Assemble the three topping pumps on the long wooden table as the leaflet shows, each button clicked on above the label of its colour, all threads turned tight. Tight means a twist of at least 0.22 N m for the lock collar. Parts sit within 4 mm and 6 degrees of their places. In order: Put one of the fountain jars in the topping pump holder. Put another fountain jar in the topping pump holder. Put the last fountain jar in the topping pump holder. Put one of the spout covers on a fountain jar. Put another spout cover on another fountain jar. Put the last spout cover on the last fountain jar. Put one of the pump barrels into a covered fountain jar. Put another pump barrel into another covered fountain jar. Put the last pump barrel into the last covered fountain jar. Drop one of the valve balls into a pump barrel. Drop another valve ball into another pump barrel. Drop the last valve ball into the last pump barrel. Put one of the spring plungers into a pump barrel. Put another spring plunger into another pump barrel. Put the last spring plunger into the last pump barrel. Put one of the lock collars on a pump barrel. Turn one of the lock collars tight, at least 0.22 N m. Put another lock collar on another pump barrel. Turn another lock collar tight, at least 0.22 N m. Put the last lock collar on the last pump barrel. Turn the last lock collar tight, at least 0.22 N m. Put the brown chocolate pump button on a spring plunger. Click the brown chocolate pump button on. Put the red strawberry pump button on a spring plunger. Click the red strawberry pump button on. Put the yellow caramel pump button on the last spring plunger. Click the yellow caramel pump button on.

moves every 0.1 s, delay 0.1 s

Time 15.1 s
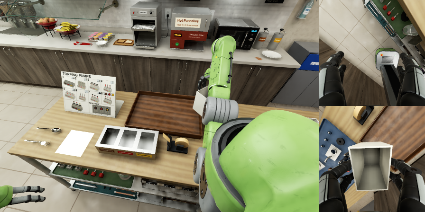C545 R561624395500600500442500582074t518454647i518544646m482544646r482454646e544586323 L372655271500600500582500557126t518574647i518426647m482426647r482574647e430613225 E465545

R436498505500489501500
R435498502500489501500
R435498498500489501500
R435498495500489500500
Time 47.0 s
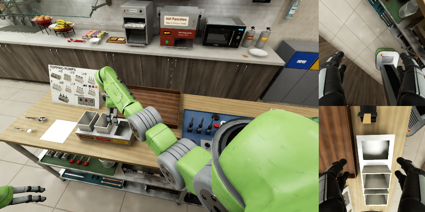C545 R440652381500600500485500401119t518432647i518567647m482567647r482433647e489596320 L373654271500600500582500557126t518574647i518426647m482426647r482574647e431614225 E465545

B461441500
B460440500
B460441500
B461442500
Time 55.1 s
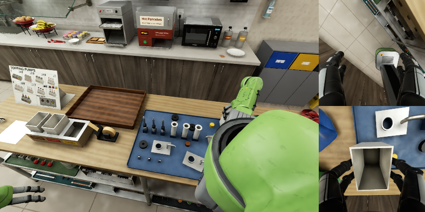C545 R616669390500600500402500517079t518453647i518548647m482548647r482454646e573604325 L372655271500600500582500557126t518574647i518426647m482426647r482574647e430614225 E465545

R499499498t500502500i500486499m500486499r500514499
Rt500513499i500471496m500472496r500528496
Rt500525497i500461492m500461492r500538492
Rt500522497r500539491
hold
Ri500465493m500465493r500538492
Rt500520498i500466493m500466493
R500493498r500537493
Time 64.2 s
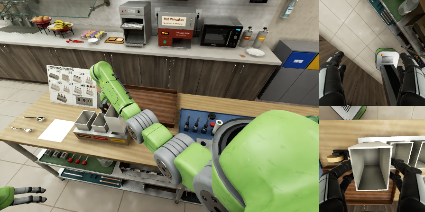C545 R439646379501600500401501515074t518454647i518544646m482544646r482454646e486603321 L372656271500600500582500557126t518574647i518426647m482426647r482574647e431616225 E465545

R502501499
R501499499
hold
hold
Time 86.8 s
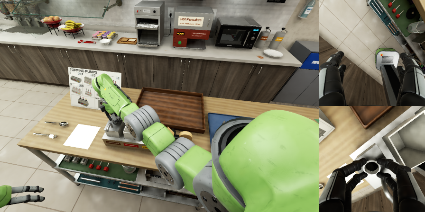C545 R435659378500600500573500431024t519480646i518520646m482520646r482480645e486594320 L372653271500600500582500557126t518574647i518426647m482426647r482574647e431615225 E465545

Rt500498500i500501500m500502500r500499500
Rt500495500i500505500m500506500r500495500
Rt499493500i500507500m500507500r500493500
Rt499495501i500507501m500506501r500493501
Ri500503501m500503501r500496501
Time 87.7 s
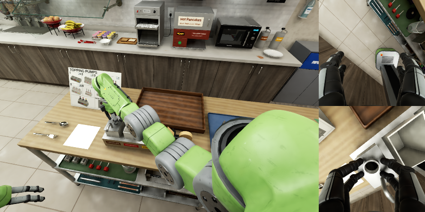C545 R435657378499600500573500431039t518473647i518528647m482528647r482473647e487594319 L372653271500600500582500557126t518574647i518426647m482426647r482574647e431614225 E465545

R501483499
R501489499
R501492499
hold
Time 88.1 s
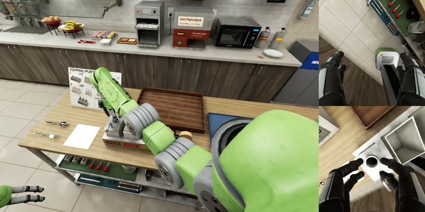C545 R435651378499600500573500431039t518473647i518528647m482528647r482473647e486591320 L372653271500600500582500557126t518574647i518426647m482426647r482574647e431615225 E465545

hold
hold
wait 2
B496498500
B485493500
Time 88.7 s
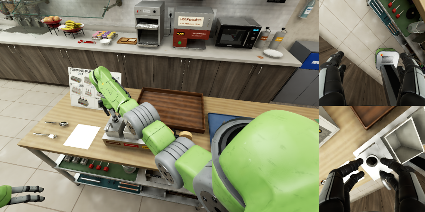C545 R435650378499600500573500431039t518473647i518528647m482528647r482473647e487591320 L372653271500600500582500557126t518574647i518426647m482426647r482574647e431614225 E465545

B470487500
B461483500
B461483500
B471488500
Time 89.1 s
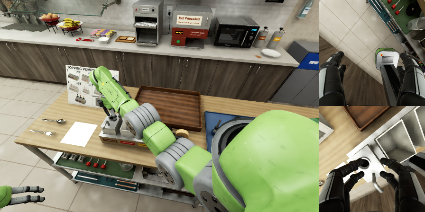C545 R437651378500600500573500431039t518473647i518528647m482527647r482473647e491591317 L374654270500600500582500557126t518574647i518426647m482426647r482574647e435614222 E465545

B486494500
hold
hold
hold
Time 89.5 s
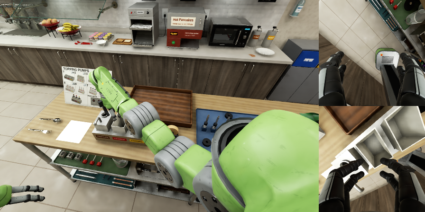C545 R434650380499600500573501431039t518473647i518528647m482528647r482473647e482591323 L371653272499600500582500557126t518574647i518426647m482426647r482574647e427615228 E465545

hold
hold
R510493493
hold
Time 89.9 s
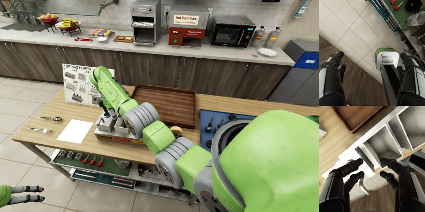C545 R436650378500600500573500431039t518473647i518528647m482527647r482473647e488591319 L373654270500600500582500557126t518574647i518426647m482426647r482574647e432614224 E465545

hold
hold
R499502501t500499500 L497502502
R514500496500501500500t500496500i500503500m500503500r500497500
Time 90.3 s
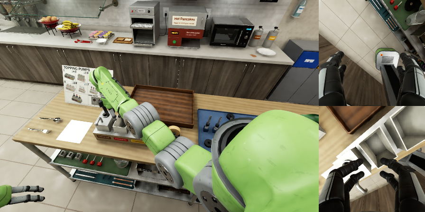C545 R435651379499600500573500431039t518473647i518528647m482527647r482473647e486591320 L372654271500600500582500557126t518574647i518426647m482426647r482574647e430615226 E465545

R531498492e520518490
R548498488500502500500t500498500
R559499487500503500500
R564500487500503499500
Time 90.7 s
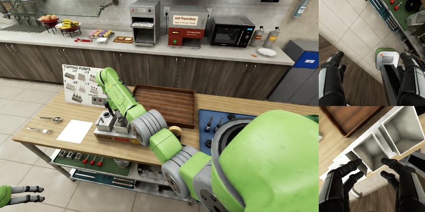C545 R449650375499600500571501430045t518469647i518530647m482530647r482470647e498600313 L372653270500600500582500557126t518574647i518426647m482426647r482574647e431614225 E465545

R564501488499503499500
R564501490499504498500
R565500494499504498500
R566500498499504499500
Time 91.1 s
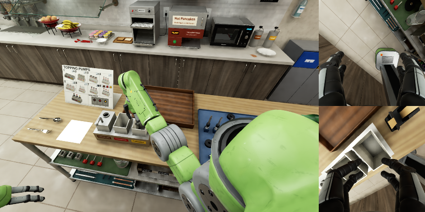C545 R474651371499600501567501426045t518470647i518530647m482530647r482470647e513605304 L372653271500600500582500557126t518574647i518426647m482426647r482574647e430614225 E465545

R567500503499505499500
R567500507499506499500
R567500510499506499500e522505503 Le499499501
R566500510499505499500e521504504
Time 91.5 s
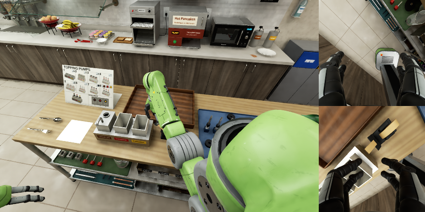C545 R501651373499600500562501421045t518470647i518530647m482530647r482470647e524606301 L372653271500600500582500557126t518574647i518426647m482426647r482574647e430614226 E465545

R565500509499505499500e521501504
R565500506500506499500
R567500502500506499500
R567499498500505499500
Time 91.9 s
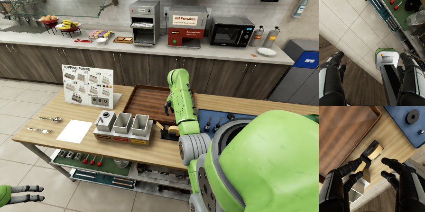C545 R527651377499600500555500417045t518470647i518530647m482530647r482470647e533606302 L372653271500600500582500557126t518574647i518426647m482426647r482574647e430614225 E465545

R566499495500505499500
R565500491500506499500
R564500488500506499500
R563499484500506499500
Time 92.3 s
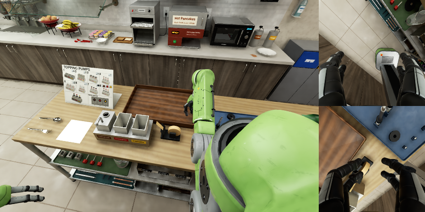C545 R554651375499600499549500413045t518470647i518530647m482530647r482470647e541605301 L372653271500600500582500557126t518574647i518426647m482426647r482574647e430614226 E465545

R562499480500505499500
R560499475500505499500
R559499472500506499500
R558499469500506499500
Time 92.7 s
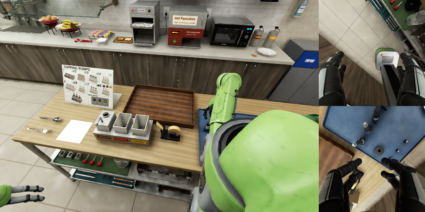C545 R579651366500600500542500409045t518470647i518530647m482530647r482470647e549604297 L372653271500600500582500557126t518574647i518426647m482426647r482574647e430614225 E465545

R556500466500506499500
R554500464500505499500
R554499464500505499500
R556499466500505499500
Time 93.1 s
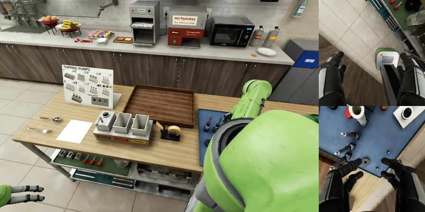C545 R602651353500600500535500406045t518470647i518530647m482530647r482470647e557604293 L372653271500600500582500557126t518574647i518426647m482426647r482574647e430614226 E465545

R559499471499505499500
R561500476499505500500
R562501481500504500500
R562507483500504499500
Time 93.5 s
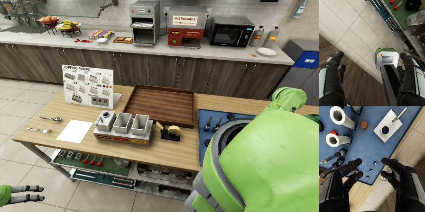C545 R626651342499600499528500404045t518470647i518530647m482530647r482470647e571601294 L372653271500600500582500557126t518574647i518426647m482426647r482574647e430614226 E465545

R557515484500504498500
R541530488
R523541493501501498500
R509540497
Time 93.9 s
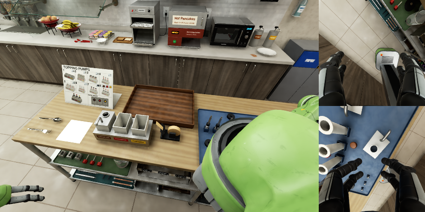C545 R646660336499600499524499403045t518470647i518530647m482530647r482470647e582603296 L371653271500600500582500557126t518574647i518426647m482426647r482574647e429614226 E465545

R501530499
R499519500
R498511500
R500505500
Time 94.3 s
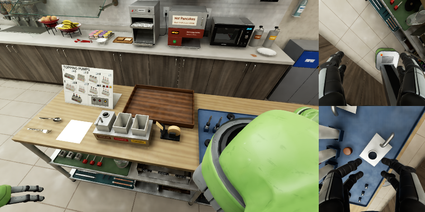C545 R648672336500600499524499403045t518470647i518530647m482530647r482470647e583607295 L372653271500600500582500557126t518574647i518426647m482426647r482574647e429614226 E465545

hold
hold
hold
hold
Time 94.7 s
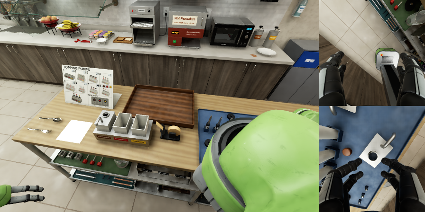C545 R648673336501600499524499403045t518470647i518530647m482530647r482470647e582608296 L372653271500600500582500557126t518574647i518426647m482426647r482574647e429614226 E465545

R499499498
R499501498
R501513496500501501500
R502526495501501501500
R502535496
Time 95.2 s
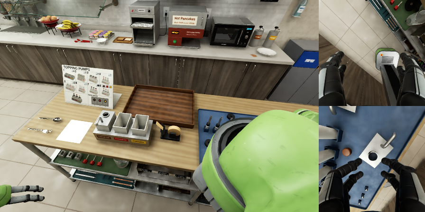C545 R648676336500600499523499403045t518470647i518530647m482530647r482470647e583610295 L372653271500600500582500557126t518574647i518426647m482426647r482574647e429614226 E465545

R501536498
R499531498
R499523499
R499513499
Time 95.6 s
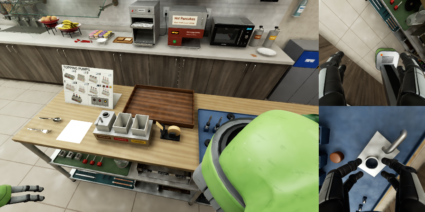C545 R648690335499600500523500403045t518470647i518530647m482530647r482470647e584614296 L371653271500600500582500557126t518574647i518426647m482426647r482574647e429614226 E465545

R499507499
hold
R500500499
hold
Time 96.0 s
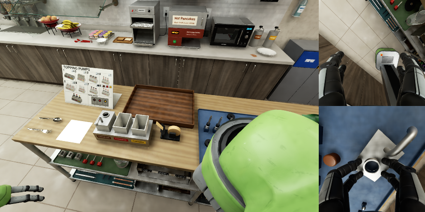C545 R648693335500600500523500403045t518470647i518530647m482530647r482470647e584615296 L372653271500600500582500557126t518574647i518426647m482426647r482574647e429614226 E465545

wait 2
Rt500506500i500494500m500494500r500506500
Rt500511500i500489500m500489500r500512500
Rt500512500i500488500m500488500r500512500
Rt500502499i500497499m500496499r500504499
Rt500509496i500487495m500488495r500512495
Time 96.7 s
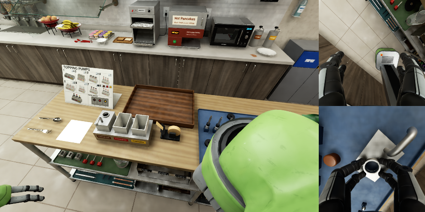C545 R648693335500600500523500403028t518478647i518522647m482522647r482479647e584615296 L372653271500600500582500557126t518574647i518426647m482426647r482574647e429614226 E465545

Rt500518492i500475489m500477489r500523489
Ri500476490m500479491
Rt500515495i500479492m500483494r500518493e501505501
Ri500479492
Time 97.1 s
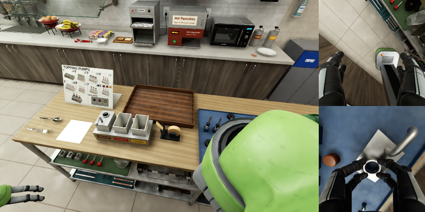C545 R648693335500600500523500403024t519481645i518520645m482518645r482483645e584615296 L372653271500600500582500557126t518574647i518426647m482426647r482574647e429614226 E465545

hold
R500491499t499513495m500482493
R500477499
R500460499
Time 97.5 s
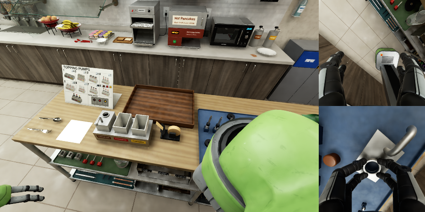C545 R648691335500600500523500403023t519481645i518520645m482518645r482483645e583615295 L371653271500600500582500557126t518574647i518426647m482426647r482574647e429614226 E465545

R499445498t499514494i500477490m500481492r500519492
R499434498t499517493i500474488m500478490r500522490
R500430498t499519491i500471486m500475488r500525488
R498430500t499520491i500470485m500474487r500527487
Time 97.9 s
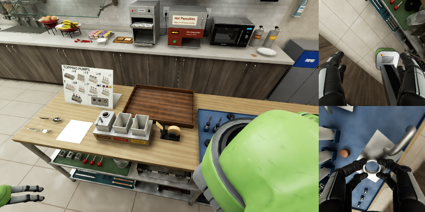C545 R648669335500600501523501403022t519482645i518520645m482517645r482483645e582607294 L371653271500600500582500557126t518574647i518426647m482426647r482574647e429614226 E465545

R494431503499501501500m500474488
R482439510499503501500
R466451517499506501500
R451468525499509501500
